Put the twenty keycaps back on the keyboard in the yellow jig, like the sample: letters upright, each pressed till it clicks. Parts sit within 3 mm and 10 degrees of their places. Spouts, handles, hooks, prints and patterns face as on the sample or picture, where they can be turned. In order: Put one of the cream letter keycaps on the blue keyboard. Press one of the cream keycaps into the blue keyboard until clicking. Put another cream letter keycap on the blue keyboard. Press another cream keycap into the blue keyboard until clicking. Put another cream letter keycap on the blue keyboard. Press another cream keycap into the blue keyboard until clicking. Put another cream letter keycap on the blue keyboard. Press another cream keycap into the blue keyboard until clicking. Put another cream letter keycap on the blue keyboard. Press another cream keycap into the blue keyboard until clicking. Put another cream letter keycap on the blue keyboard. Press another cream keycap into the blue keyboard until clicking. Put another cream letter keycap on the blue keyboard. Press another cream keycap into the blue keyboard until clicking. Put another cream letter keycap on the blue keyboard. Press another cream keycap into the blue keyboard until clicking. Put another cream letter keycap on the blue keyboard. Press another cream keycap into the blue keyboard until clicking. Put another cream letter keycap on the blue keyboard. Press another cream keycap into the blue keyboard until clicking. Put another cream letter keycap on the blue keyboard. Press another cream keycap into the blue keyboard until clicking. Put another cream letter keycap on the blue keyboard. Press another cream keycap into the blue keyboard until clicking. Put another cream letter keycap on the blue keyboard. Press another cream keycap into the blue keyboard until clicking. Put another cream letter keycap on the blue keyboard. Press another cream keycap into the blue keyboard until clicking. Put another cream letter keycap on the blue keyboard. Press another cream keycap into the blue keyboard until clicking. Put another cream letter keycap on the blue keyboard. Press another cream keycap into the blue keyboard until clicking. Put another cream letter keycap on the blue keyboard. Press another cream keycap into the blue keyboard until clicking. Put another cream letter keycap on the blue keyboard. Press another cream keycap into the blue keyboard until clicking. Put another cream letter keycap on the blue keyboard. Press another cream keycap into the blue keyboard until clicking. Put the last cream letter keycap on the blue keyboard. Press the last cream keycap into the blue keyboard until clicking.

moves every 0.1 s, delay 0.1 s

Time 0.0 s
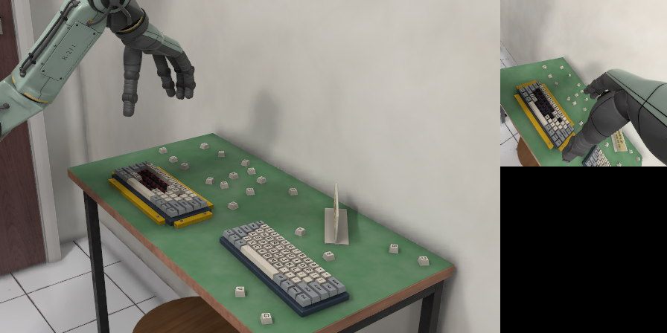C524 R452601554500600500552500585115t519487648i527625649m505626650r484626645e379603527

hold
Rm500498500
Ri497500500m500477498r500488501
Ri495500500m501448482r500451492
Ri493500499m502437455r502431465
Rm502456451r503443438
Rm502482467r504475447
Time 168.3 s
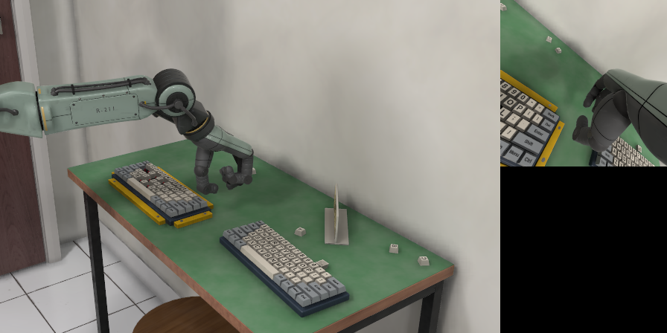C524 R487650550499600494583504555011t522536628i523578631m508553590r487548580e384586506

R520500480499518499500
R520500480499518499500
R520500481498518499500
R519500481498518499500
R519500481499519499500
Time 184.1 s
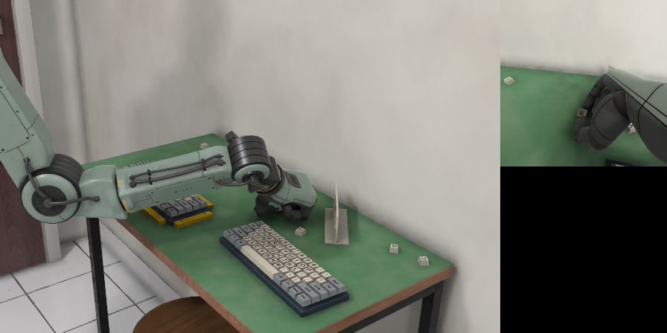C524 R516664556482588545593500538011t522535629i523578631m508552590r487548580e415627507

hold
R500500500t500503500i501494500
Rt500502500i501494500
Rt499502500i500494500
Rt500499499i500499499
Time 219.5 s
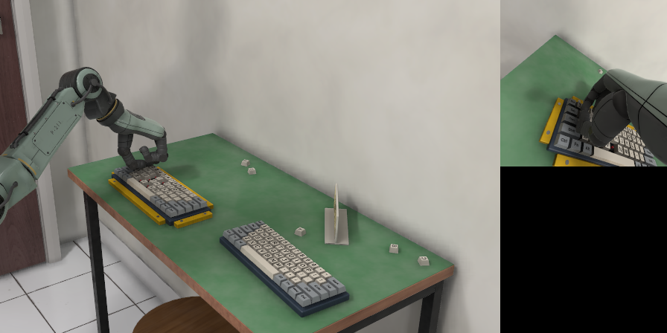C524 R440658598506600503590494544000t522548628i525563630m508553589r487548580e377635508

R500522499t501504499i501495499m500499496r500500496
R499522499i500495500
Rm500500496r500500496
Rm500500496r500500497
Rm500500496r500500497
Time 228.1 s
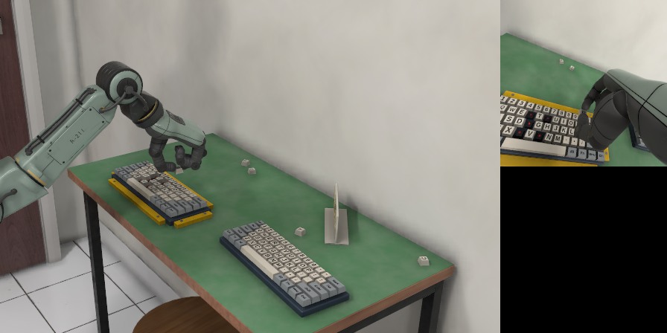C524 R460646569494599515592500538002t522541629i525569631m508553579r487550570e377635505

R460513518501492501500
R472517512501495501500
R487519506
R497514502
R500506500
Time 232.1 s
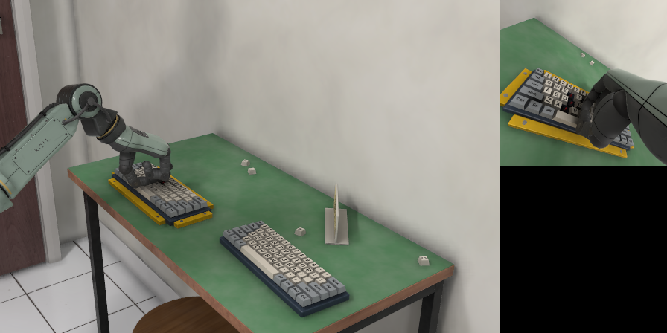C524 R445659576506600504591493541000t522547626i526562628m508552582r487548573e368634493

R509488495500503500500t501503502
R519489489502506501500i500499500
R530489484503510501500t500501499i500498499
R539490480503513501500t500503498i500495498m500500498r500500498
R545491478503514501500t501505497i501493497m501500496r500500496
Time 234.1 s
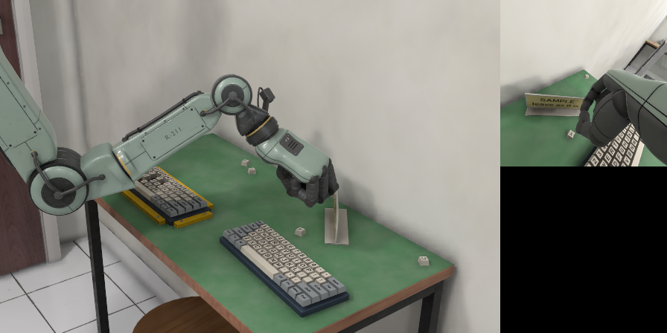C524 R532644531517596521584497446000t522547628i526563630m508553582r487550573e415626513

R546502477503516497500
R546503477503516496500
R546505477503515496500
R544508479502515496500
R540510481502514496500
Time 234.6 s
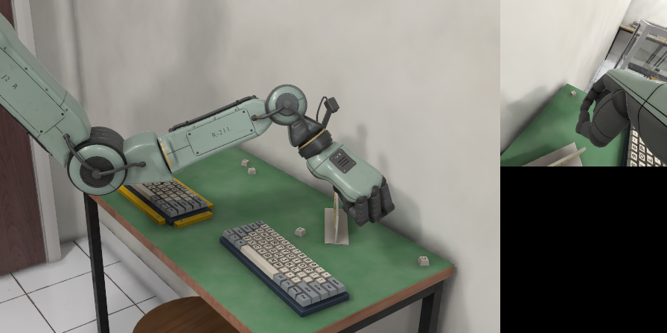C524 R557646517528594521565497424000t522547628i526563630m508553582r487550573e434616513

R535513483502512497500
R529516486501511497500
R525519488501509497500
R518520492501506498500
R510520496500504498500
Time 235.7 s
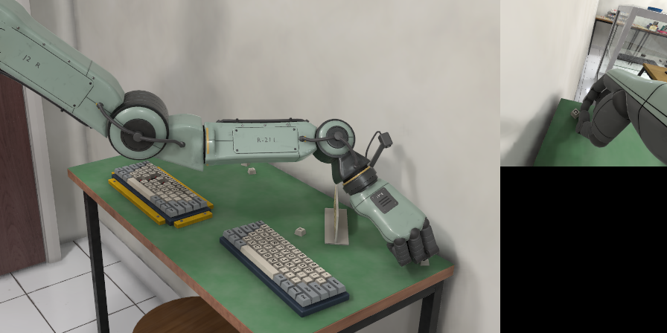C524 R576660508538591516546497411000t522547628i526563630m508553582r487550573e452599513

R511505501
R511507501
R505508501
R498506500
R493503499
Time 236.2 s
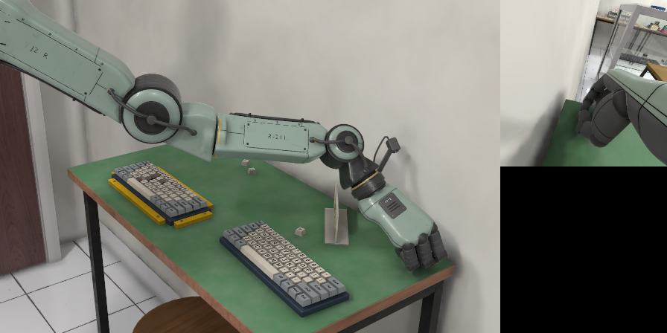C524 R580662508538591516546497411000t522548628i526563630m508553582r487550573e458592514

R486503498t500503499i500496498
R480502498t501505498i501495498m500500498r500501498
R473501497m500500496r500501497
R469500497t501505498i500495498r500501497
R467500496t501506498m500501497r500501497
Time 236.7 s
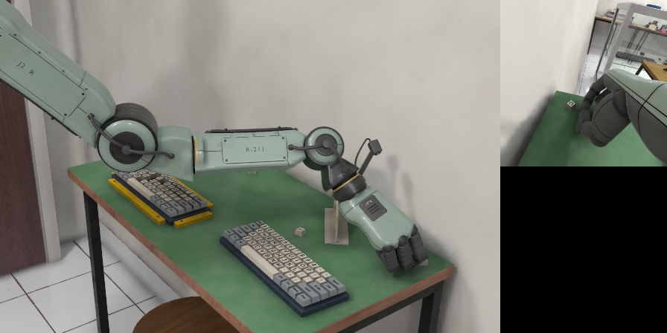C524 R570663507538591516546497411000t522548628i527562630m508553579r487551571e447605513

R466500496m500501498
R468501496m500501498r500501498
R472501497t501501499i501498499
R478500497i501499499m500499502r500499501
R485500498m500499504r500498503
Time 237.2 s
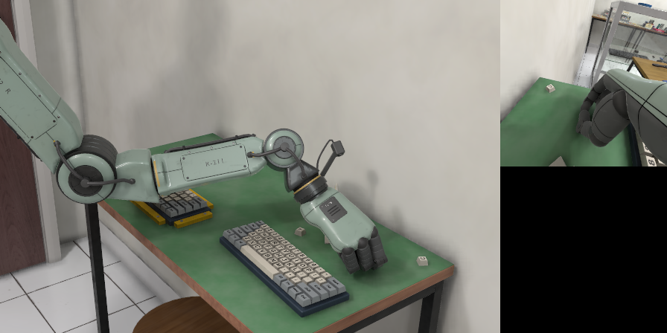C524 R553663505538591516546497411000t522548629i526562631m508554576r487552568e430619511

R492498499i500499499m500499504r500498504
R497494500t500501499m500500503
R500492500r500500502
Rm500500501
R500499500m500500501
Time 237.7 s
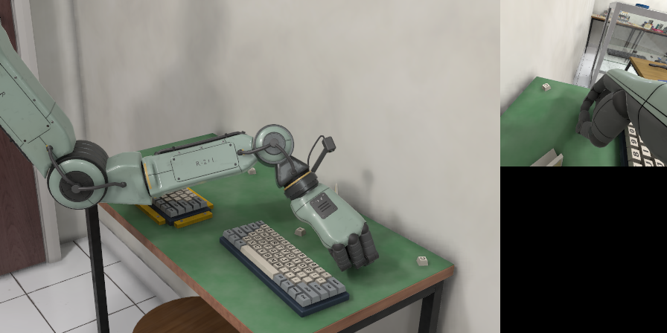C524 R550661505538591516546497411000t522547628i526563630m508553581r487550572e426622510

hold
hold
R504496500500496501500t501500500i500500499m500500501r500499501
R509492500499492501500t500495500i499507500m500499504r500499503
R514492500498488501500t500489501i498513501m500500506r500499506
R517495500498484502500t500488501i498514501m500500506r500499506
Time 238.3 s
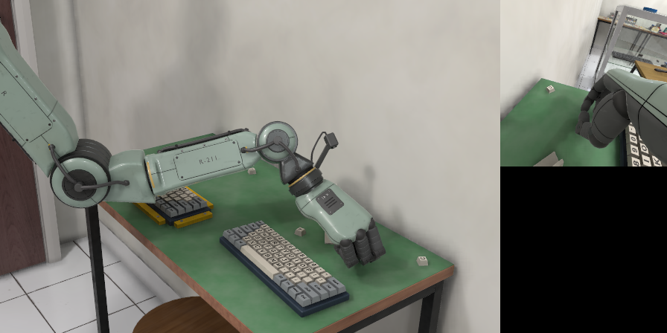C524 R552659505535592518553496415000t522544628i525567630m508552585r487549575e427621509

R519496500498483502500t500492500m500500503
R520497500498483502500t500497500m500500502
R520498501497483501500
R519499501497483501500
R519500501497483501500t500501500i500499499
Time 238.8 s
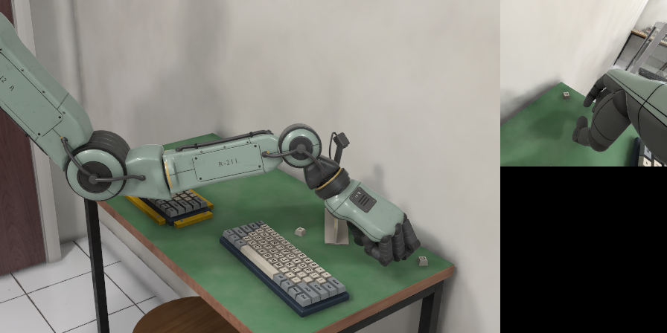C524 R562657506525594523577495437012t522534629i523579631m508552590r487548580e436615506

R519500501498483500500
R519500500498483500500
R519501500497483500500
R519502501497483500500
R518504501497484500500
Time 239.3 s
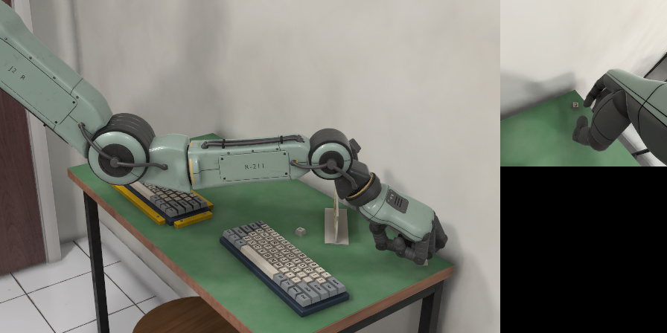C524 R573658506515596524594494465011t522535629i523578630m508553590r487548580e447606502

R515505501498486500500
R511506500498490500500
R506504500499495499500
hold
hold
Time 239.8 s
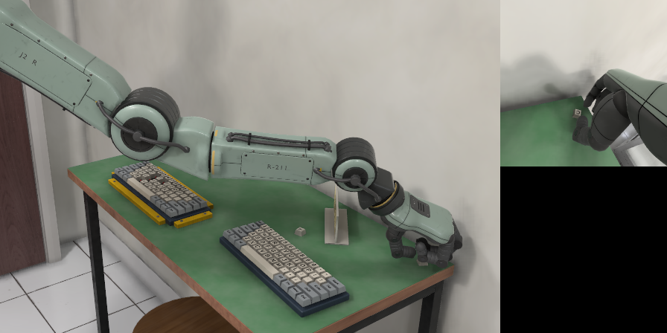C524 R579660506511597523598493484011t522535629i523578630m508553590r487548580e458593498

R500500501500500500500
hold
R500500500
R500500500
R503503503
R505507506t500501500i500499500
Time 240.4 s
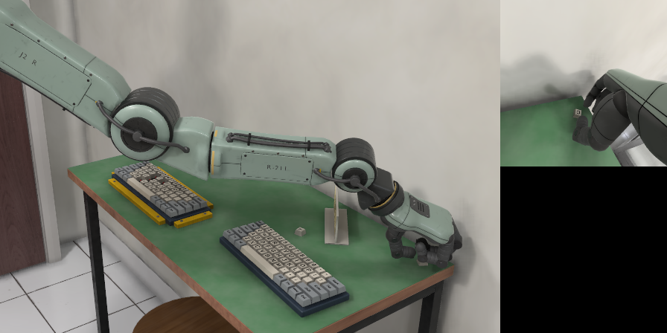C524 R579661506511597523598493484011t522535629i523578630m508553590r487548580e458593498

R504508505t500499500
R502507503t500502499i500498499m500500498r500500498
Rt500501500i500499500m499500500r500501500
Rt501500500r500500501
Rt500501500i500498500m500500499r500500499
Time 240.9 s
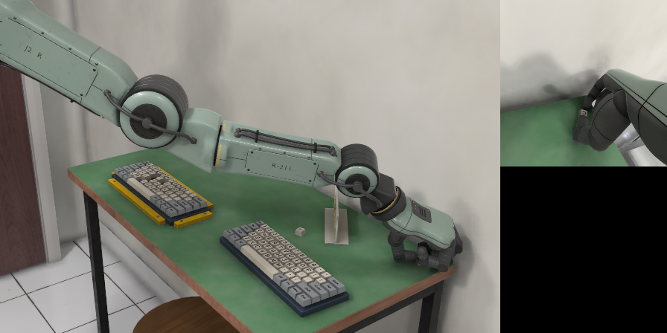C524 R580664508511597523598493484009t522536628i524576630m508553589r487548579e461588499

Rt500501500i500499500m500500501r500499500
Rt500504500i501496500m500500501r500500501
Ri501496501m500500501r500500501
Rt500503500i500496500
Ri500496500
Rt500502500
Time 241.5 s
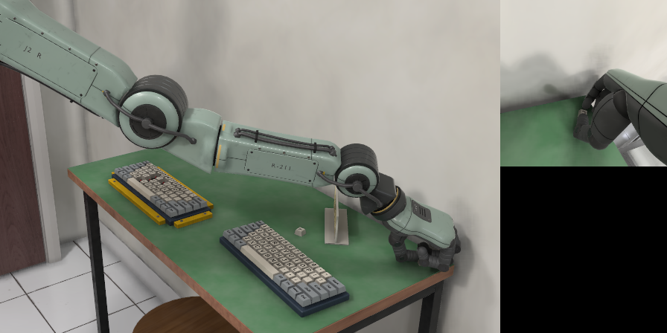C524 R580664508511597523598493484003t523540629i524572631m508552590r487548580e461589499

Rt500503500
Rt500500499i500499499m500500499r500500499
Rt500502498i501497498m500500496r500500497
Rr500500496
R500499500t500503499i500496499m500500496r500500496
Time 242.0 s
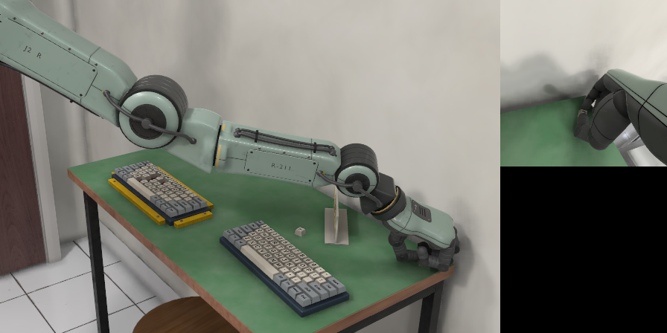C524 R580664508511597523598493484002t522540628i524570630m508552588r487548579e461589499

R498492501i500496499m500500496r500500496
R496485503500502500500m500500496r500500497
R492483506500504500500m500500496r500501497
R488483508500505500500
R486484509500505500500
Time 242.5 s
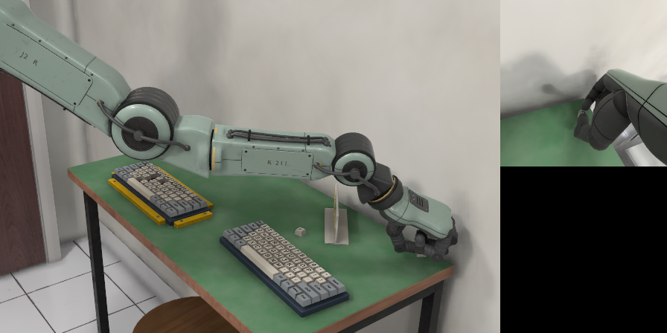C524 R578659509512597523598493481002t522540629i524569631m508552581r487549573e456595501

R484485511500506501500m500501499r500501498
R479485514500509501500
R474485518500511500500
R469485521500514500500
R463486524500516501500
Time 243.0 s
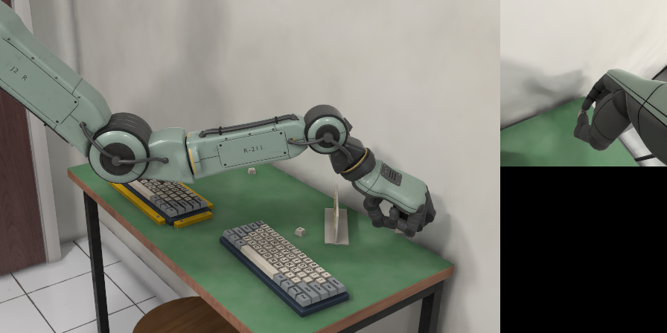C524 R568650516515597521594492466002t522540629i524569631m508553579r487550570e444608507

R460489526500517501500
R459492528500518501500
R459494528500518501500
R459496528499518501500
R459499528499518502500
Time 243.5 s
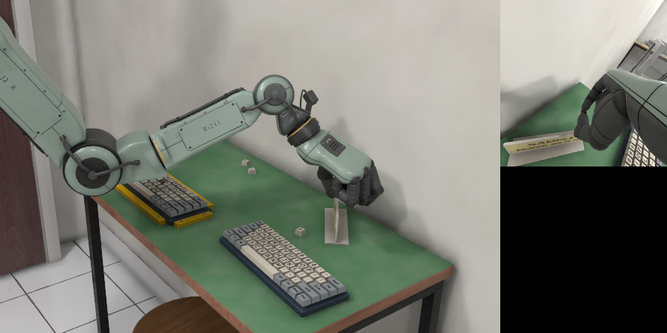C524 R547644530522596516578492438002t522540629i524569631m508553579r487550570e429619517

R459501528500518502500
R459504528500517501500
R459508528500517501500
R459512528500518501500
R460518527499518502500
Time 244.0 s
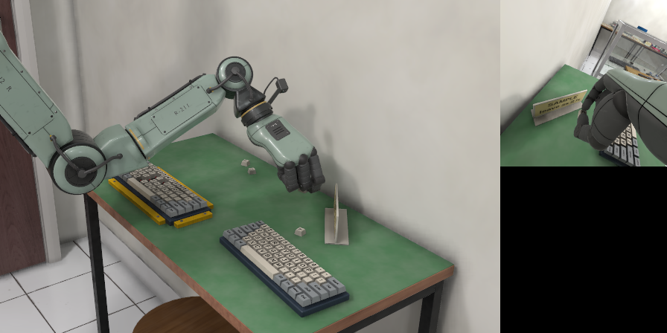C524 R525644544526596508553493415002t522540629i524569631m508553579r487550570e419623526

R464524525499516502500
R471530521500513501500
R480532514500509501500
R489527507500504502500
R496518503
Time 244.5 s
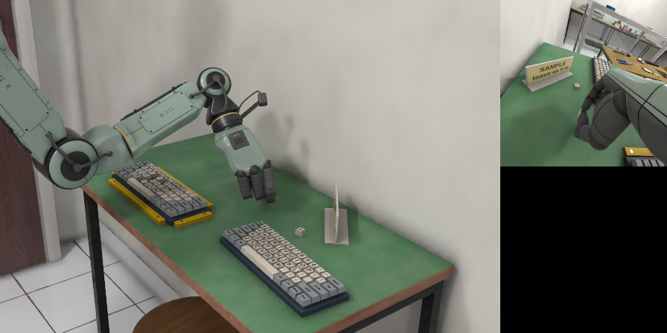C524 R508658556527596500528492404002t522540629i524569631m508553579r487550570e413623533

R499512501
R500507501500500500500t500502499i500498499
Rt500501500i500499500
Rt500499500i500501500
hold
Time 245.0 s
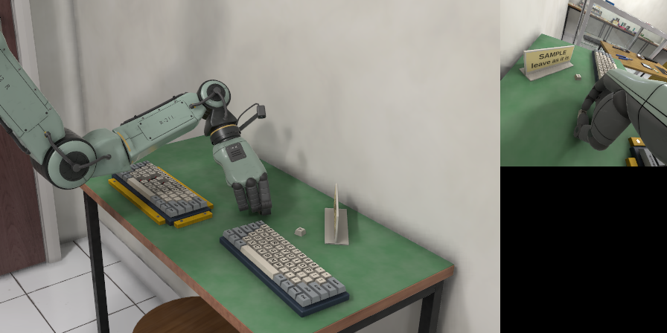C524 R507664557526597500527493404002t522540629i524569631m508553579r487550570e412624533

Rt500498500i500502500
Rt500497500i499505500m500499503r500499503
Rt500494500i499507500m500499506r500499506
Rt500496500m500500507r500499507
Rt500499500m500500506r500499506
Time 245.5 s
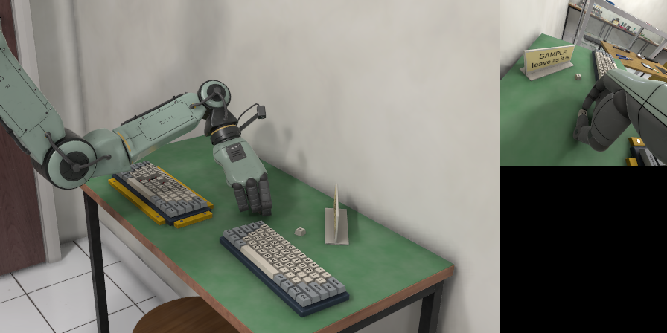C524 R507664557526597500527493404008t522536629i524575631m508552583r487549573e412624533

Rm500500504
R499498499
R498495499r500500501
R498494499m500500501
R499496500
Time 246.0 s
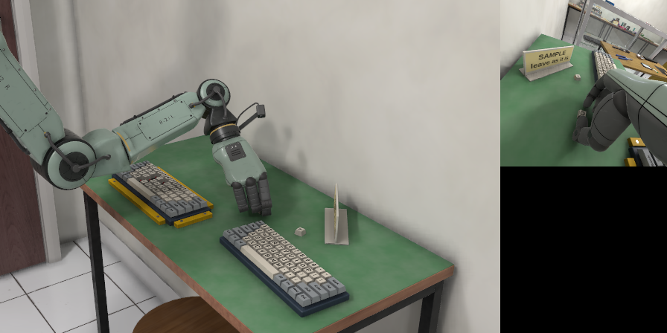C524 R506663556526597500527493404011t522535629i523578631m508552589r487548579e412624532

hold
hold
hold
R500496499500495501500
R501493499501490501500
